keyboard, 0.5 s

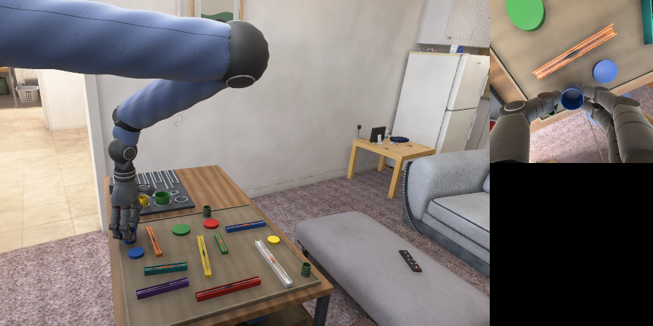R -330 569 863, -1 100 0, -11 0 -99, 32, tips 0 -28 176, 15 26 178, -15 26 178. Base. Camera 616, 2 35 94, 100 -5 0

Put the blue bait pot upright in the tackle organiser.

> d8 r40 w18 q6 x15
